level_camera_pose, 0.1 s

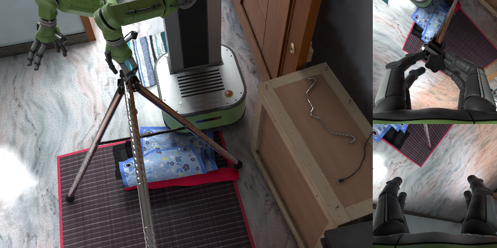R -626 1254 1152, -27 92 -27, -51 -38 -77, 126, tips 18 -74 147, 18 74 147, -18 74 147, -18 -74 147. L -300 1189 1010, 1 100 -3, 72 -3 -70, 40, tips 18 28 147, 18 -28 146, -18 -29 147, -18 28 146. Camera 2064, -5 84 55, 100 6 0
R343813538473592473449462423126t500500500i500500500m500500500r500500500 L425797503501600497572497430040t500500500i500500500m500500500r500500500

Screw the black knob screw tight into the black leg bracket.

R343814538 L425797502501600497596498473040i500501500
